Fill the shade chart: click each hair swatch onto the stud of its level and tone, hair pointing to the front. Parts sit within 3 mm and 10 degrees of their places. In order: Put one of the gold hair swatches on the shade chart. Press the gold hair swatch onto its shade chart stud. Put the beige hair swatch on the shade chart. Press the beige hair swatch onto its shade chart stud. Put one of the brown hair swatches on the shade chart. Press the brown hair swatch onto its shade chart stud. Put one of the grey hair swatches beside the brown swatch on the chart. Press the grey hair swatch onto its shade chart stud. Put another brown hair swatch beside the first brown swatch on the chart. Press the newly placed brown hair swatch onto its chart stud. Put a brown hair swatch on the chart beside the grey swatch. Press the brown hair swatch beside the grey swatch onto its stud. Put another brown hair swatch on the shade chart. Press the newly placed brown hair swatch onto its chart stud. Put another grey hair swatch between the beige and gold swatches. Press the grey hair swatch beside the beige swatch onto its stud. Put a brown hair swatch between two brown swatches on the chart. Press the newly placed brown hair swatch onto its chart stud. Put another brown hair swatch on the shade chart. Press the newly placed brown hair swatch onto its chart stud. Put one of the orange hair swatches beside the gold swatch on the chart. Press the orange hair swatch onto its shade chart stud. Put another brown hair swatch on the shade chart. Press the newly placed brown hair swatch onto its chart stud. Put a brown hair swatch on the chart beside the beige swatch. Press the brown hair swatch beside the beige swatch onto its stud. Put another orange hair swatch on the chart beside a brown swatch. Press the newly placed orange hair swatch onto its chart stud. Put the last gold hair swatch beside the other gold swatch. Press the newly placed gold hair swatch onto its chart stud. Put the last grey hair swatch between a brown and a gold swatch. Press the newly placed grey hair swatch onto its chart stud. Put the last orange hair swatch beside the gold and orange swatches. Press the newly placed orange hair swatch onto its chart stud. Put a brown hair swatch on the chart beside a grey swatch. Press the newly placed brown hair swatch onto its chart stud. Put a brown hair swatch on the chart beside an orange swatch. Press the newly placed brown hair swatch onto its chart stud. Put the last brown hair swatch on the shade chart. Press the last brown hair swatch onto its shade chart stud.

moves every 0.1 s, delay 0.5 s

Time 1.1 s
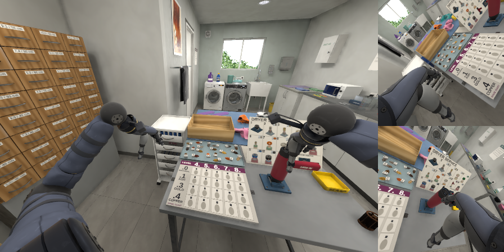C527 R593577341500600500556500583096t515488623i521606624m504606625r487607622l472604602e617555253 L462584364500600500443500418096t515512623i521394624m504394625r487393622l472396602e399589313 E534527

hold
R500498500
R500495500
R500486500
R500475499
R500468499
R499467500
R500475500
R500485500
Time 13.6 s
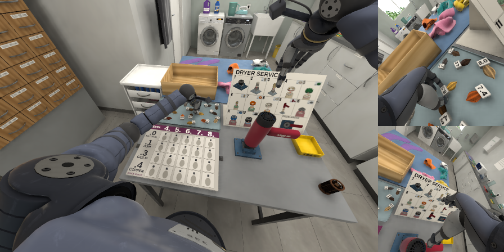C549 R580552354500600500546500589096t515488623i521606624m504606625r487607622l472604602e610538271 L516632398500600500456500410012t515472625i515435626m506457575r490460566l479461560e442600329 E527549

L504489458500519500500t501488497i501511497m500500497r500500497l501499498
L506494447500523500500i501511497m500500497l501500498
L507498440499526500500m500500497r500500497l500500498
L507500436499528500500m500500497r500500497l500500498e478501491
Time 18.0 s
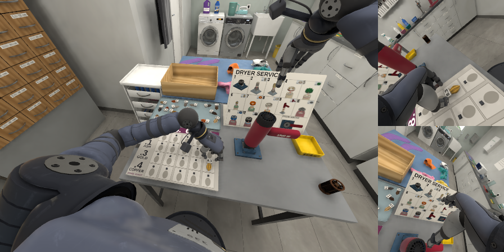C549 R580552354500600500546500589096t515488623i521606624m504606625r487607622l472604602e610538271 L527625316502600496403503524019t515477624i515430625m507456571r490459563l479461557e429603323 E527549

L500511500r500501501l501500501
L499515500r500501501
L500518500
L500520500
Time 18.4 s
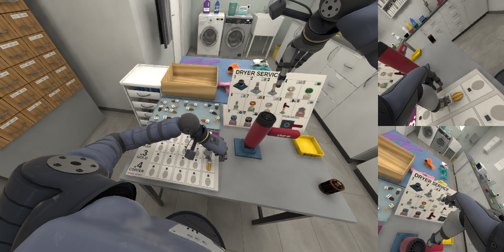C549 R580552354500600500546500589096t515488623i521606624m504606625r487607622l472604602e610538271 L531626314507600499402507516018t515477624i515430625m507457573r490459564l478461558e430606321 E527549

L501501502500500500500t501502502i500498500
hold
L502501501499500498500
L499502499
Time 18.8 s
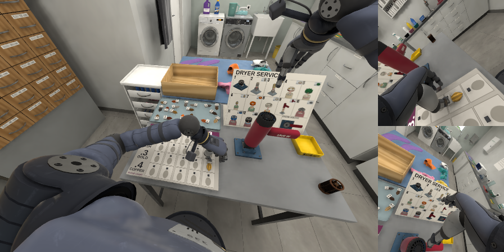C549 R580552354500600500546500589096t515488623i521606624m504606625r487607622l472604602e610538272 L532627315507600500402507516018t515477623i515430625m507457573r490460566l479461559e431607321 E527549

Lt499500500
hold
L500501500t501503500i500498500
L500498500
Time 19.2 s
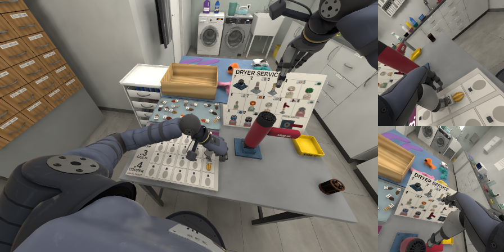C549 R580552354500600500546500589096t515488623i521606624m504606625r487607622l472604602e610538271 L532626315506600500401506516021t516479625i515428625m507457574r490460566l479461559e431606320 E527549

L500496500t501503499i500499500
L500492501
L500490503501501500500t500500499
L501491509502502499500t500499500
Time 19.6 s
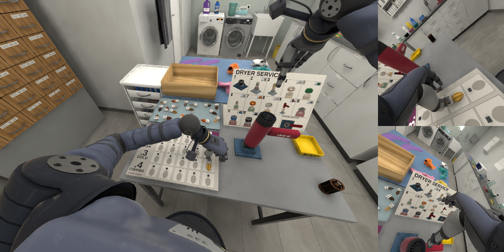C549 R580552354500600500546500589096t515488623i521606624m504606625r487607622l472604602e610538271 L532626315507600499402507516021t514478625i515428625m507457574r490460566l479461559e431607321 E527549

L504493519504503499500
L506496533507506499500
L508499544510509498500
L510500554512511496500
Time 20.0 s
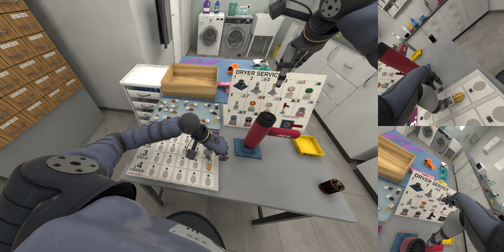C549 R580552354500600500546500589096t515488623i521606624m504606625r487607622l472604602e610538271 L532624315507600499402507516024t515481624i515426625m507457574r490460566l479461559e431606321 E527549

L511500560513512495500
L510500562513512495500
L510501561513512495500
L510501561513511494500
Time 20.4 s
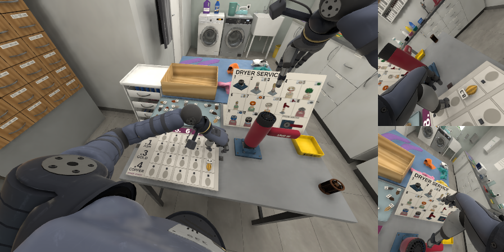C549 R580552354500600500546500589096t515488623i521606624m504606625r487607622l472604602e610538271 L534622326509599507403507524023t515480624i515426625m507457574r490460566l479461559e433603324 E527549

L510501559513511493500
L508503553511510493500
L507506543509508494500
L505510529507506496500
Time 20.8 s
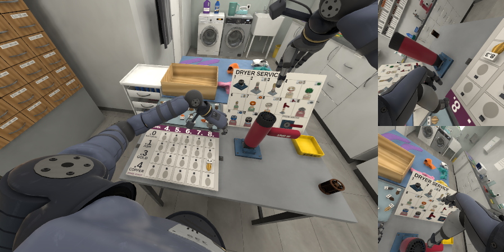C549 R580552354500600500546500589096t515488623i521606624m504606625r487607622l472604602e610538271 L538622349516596521408507540023t515480624i515426625m507457574r490460566l479461559e437598329 E527549

L502512517504504498500
L500510508
L500507502501500500500
L500504500
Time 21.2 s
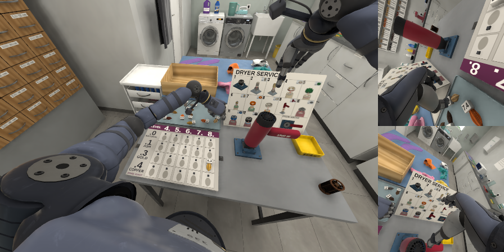C549 R580552354500600500546500589096t515488623i521606624m504606625r487607622l472604602e610538271 L544623378532588534418507557023t515480624i515426625m507457574r490460566l479461559e446595333 E527549

hold
hold
L501504500
L501508500501500500500
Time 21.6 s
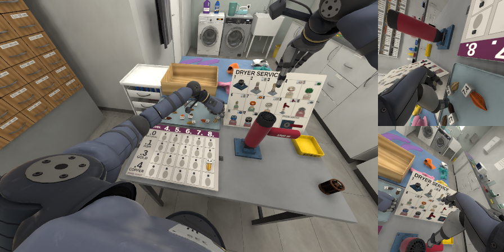C549 R580552354500600500546500589096t515488623i521606624m504606625r487607622l472604602e610538271 L545627385536586537421507561023t515480624i515426625m507457574r490460566l479461559e452595334 E527549

L501509499
L501507499
L500504500
Lt500497500i500504500
L500500500t500496500
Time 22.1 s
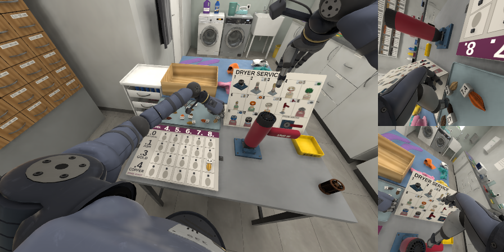C549 R580552354500600500546500589096t515488623i521606624m504606625r487607622l472604602e610538271 L545628385536586537421506561023t515480624i515426625m507457574r490460566l479461559e452596333 E527549

L501500500i500505500
Lt500497500i500505500
Lt500497500i500505500
Li500505500
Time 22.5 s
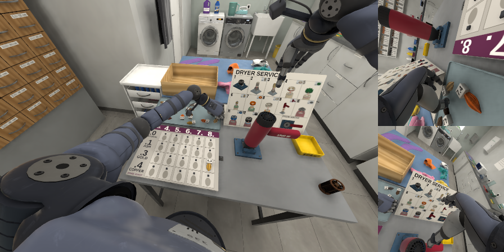C549 R580552354500600500546500589096t515488623i521606624m504606625r487607622l472604602e610538271 L545631385536585538421506561023t515480624i515426625m507457574r490460566l479461559e452597333 E527549

Lt500497500i500505500
Lt499497500i499500500
Lt500496500
L499499500
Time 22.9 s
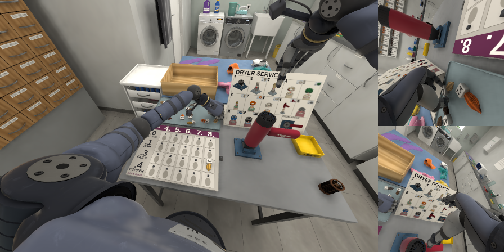C549 R580552354500600500546500589096t515488623i521606624m504606625r487607622l472604602e610538271 L545631385536585538421506561017t516476624i515431625m507457574r490460566l479461559e453597333 E527549

L499494500t500496500
L499488498500499500500t500499500i501505499
L498482493500497500500t500495499i501510498m500500499r500499498l500500499
L495479485500495500500t500491497i502513496m500500497r500500497l500500497
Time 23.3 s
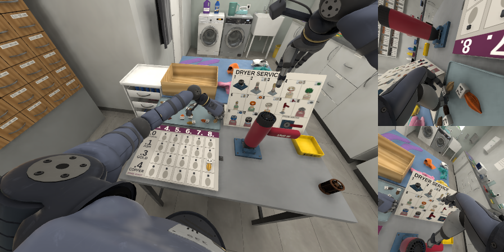C549 R580552354500600500546500589096t515488623i521606624m504606625r487607622l472604602e610538271 L546631385536585538421506561012t516473624i515435626m507457574r490460566l479461559e453597333 E527549

L490483472500490501500t501489497i502511497
L486490459500486501500t501488497i502511497m500500497r500500497
L482496448500483500500t501487497m500500497r500500497l501500498
L481498442500481499500m500500497l501499498
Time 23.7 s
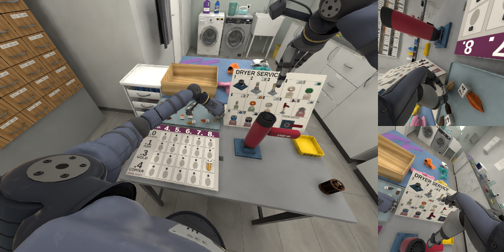C549 R580552354500600500546500589096t515488623i521606624m504606625r487607622l472604602e610538271 L545629385535585538421506560010t515471624i515434626m507457574r490460566l479461559e452596333 E527549

L483500444499481499500t501488497m500500497r500500497l501499498
L486502452499484500500m500500497l500500498
L490507467500488500500m500500497r500500497l500500498
L494510480500492500500
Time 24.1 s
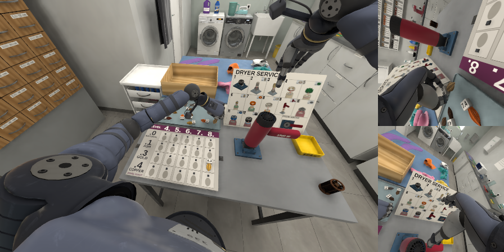C549 R580552354500600500546500589096t515488623i521606624m504606625r487607622l472604602e610538271 L541622373529586543413505548009t515471624i516437625m507457571r490460563l479461557e440598330 E527549

L497510490m500500497r499499498l500499498
L499509497
hold
L500502500m500498499r500499499l500499499
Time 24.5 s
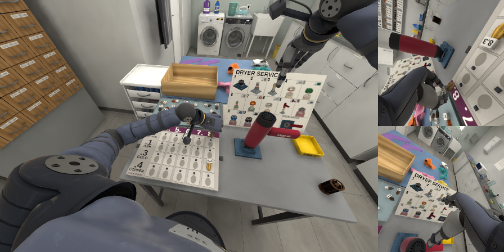C549 R580552354500600500546500589096t515488623i521606624m504606625r487607622l472604602e610538271 L533622350517585549403506524009t515470624i516436625m507457567r491460560l479460554e427603322 E527549

hold
hold
L500501501496500502500t502488497r500498499
L501503501492499503500
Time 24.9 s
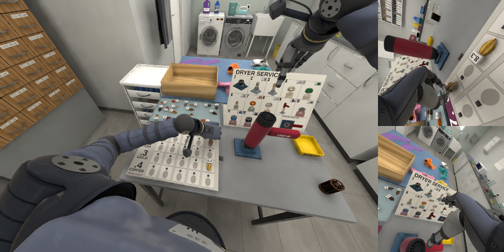C549 R580552354500600500546500589096t515488623i521606624m504606625r487607622l472604602e610538271 L531626345514585550402506517009t515470624i516436625m507457564r490460558l479459552e425607317 E527549

L501505501494499502500
L501505500t501491498i501508498
L500504499t500497499i500503499
L500503500t500501500i500499500r500501500
Lt500502500i500498500
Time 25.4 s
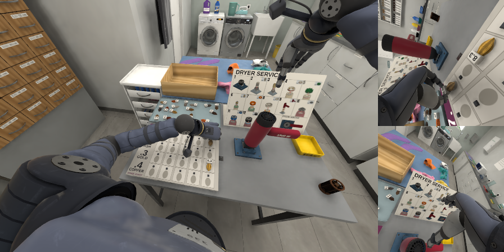C549 R580552354500600500546500589096t515488623i521606624m504606625r487607622l472604602e610538271 L531627345513587548401505516010t515470624i516436625m507455563r490458556l478458551e426607318 E527549

Lt500503500i500497500
L500500500t500504500i500496500
L500498500t500504500i500496500m500501505r500502503l500502504
L499493500m500502507r500501506l500501503
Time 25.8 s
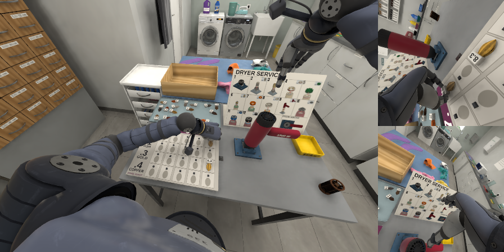C549 R580552354500600500546500589096t515488623i521606624m504606625r487607622l472604602e610538271 L531629345511589544401504515010t516471624i515436625m507455563r490457556l478458551e427607318 E527549

L500489500m500502507r500501505l501502506
L501490500497500500500m499500506l500500503
L504492500492501501500m499500505r500500502l500500503
L508494502481502502500m500500502r500500502l500500502
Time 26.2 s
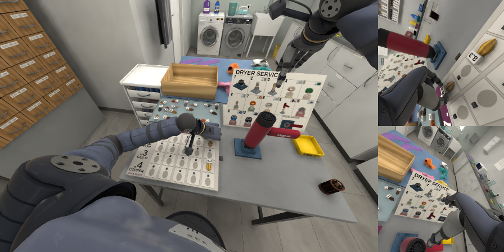C549 R580552354500600500546500589096t515488623i521606624m504606625r487607622l472604602e610538271 L531630345511589544401504515015t515474624i515433625m507455563r490458556l478458551e427607318 E527549

L512497503471502503500m500500502
L512500503472502503500r500500502
L509502501479502502500r500500502l500500501
L505505500489501501500r500500502
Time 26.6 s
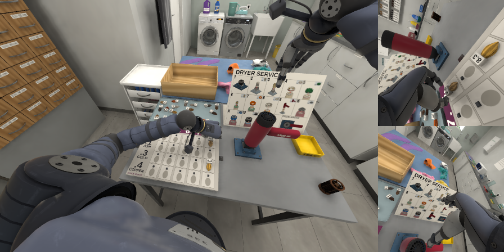C549 R580552354500600500546500589096t515488623i521606624m504606625r487607622l472604602e610538271 L531626345511590542401504515018t515476624i515430625m507457570r490459561l479460556e428606320 E527549

L501509500r500500502
L499511499l501501501
L499515499
L500518500
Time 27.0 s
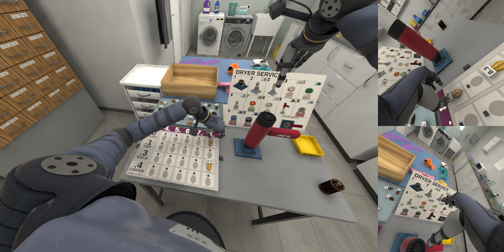C549 R580552354500600500546500589096t515488623i521606624m504606625r487607622l472604602e610538271 L535625344507599509402506516018t515476624i515430625m506457573r490459564l478460558e437603325 E527549

L500520500t500501501
hold
Lt500501501
L500520500
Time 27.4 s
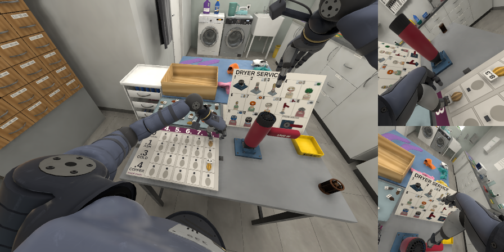C549 R580552354500600500546500589096t515488623i521606624m504606625r487607622l472604602e610538272 L537627345507600499402507517018t515476624i515430625m506457574r490460566l478460559e440604327 E527549

hold
L500519500
L500513500t500502502
L500507500
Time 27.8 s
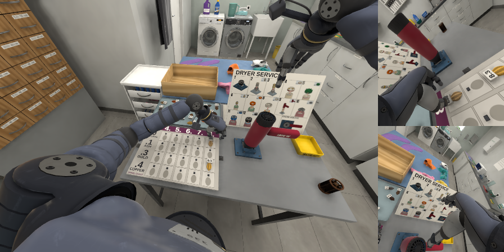C549 R580552354500600500546500589096t515488623i521606624m504606625r487607622l472604602e610538272 L537627345506600500402506517018t515476624i515430625m506457574r490460566l479461560e440604327 E527549

L500502500
L499497500
L499493500
L500490501
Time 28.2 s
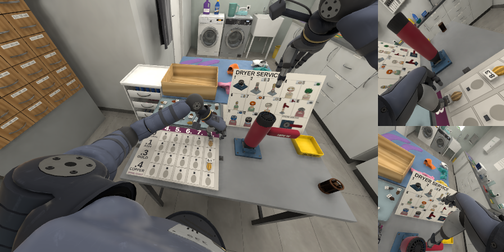C549 R580552354500600500546500589096t515488623i521606624m504606625r487607622l472604602e610538272 L537627345505600500402505516018t515476624i515430625m506457574r490460566l479461560e440603327 E527549

L501490507501499499500t500499499
L503491515503499499500
L505494529505499499500
L507498542507499499500
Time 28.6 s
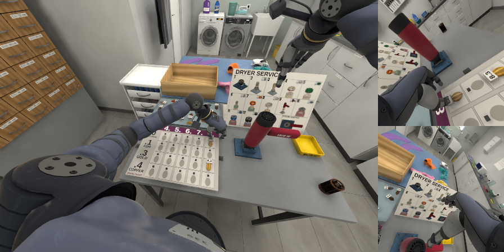C549 R580552354500600500546500589096t515488623i521606624m504606625r487607622l472604602e610538271 L536626344506600499402506517020t515478625i515430625m506457574r490460566l479461560e439603326 E527549

L509500553509498499500
L511501559511498499500
L511501562511498499500
L511500562511498498500
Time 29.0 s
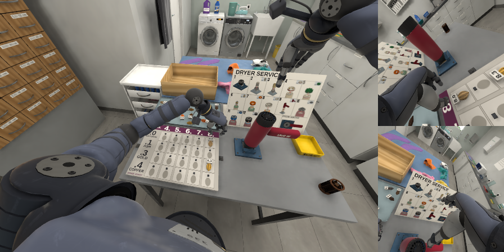C549 R580552354500600500546500589096t515488623i521606624m504606625r487607622l472604602e610538271 L537622349507600502402507516019t515477625i515430625m506457574r490460566l479461560e441601328 E527549

L510500562512498498500
L510501561512498499500
L510502556511498499500
L509503548510498499500
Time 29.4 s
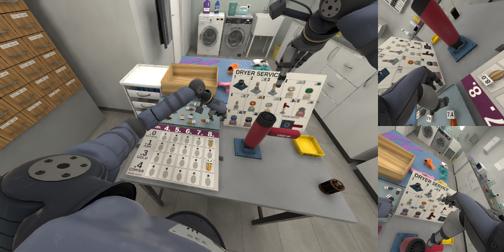C549 R580552354500600500546500589096t515488623i521606624m504606625r487607622l472604602e610538271 L542622374508598515401506514019t515477624i515430625m506457574r490460566l479461560e448597332 E527549

L506508534507498499500
L503511521505499499500
L501511510
L501509503
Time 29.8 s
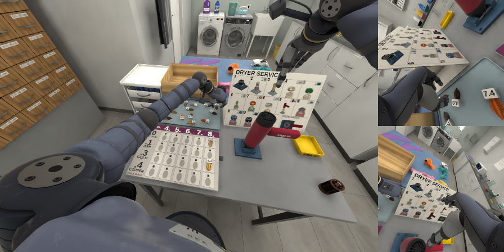C549 R580552354500600500546500589096t515488623i521606624m504606625r487607622l472604602e610538271 L545622398509595529401506513019t515477624i515430625m506457574r490460566l479461560e461589337 E527549

L501505500
L500502500
hold
hold
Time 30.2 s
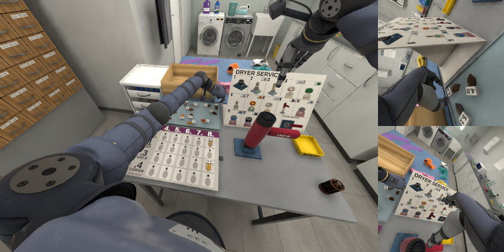C549 R580552354500600500546500589096t515488623i521606624m504606625r487607622l472604602e610538271 L548625415510592539401506511019t515477624i515430625m506457574r490460566l479461560e473582338 E527549

L500504500
L501508500
L501510500
L500508500
L500504500501500500500
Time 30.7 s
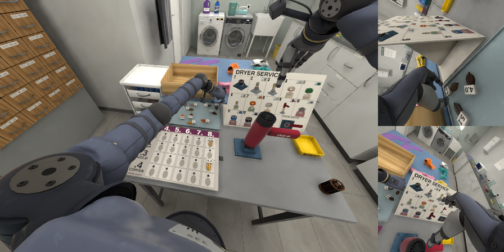C549 R580552354500600500546500589096t515488623i521606624m504606625r487607622l472604602e610538271 L548627415510591539401506511019t515477624i515430625m506457574r490460566l479461560e475582337 E527549

Lt500496500i500504500
Lt500495500i500505500
L500501501t500495500
Lt500495500i500505500
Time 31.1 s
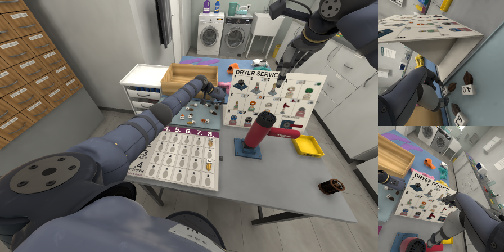C549 R580552354500600500546500589096t515488623i521606624m504606625r487607622l472604602e610538271 L549630415510591539401506511019t515477624i515430625m506457574r490460566l479461560e476583337 E527549

Lt500495500i500505500
Lt500500499i500501500
Lt500496498i500505498r500500499l500500499
L500500500t501492497i501509497m500500497r500500497l500500498
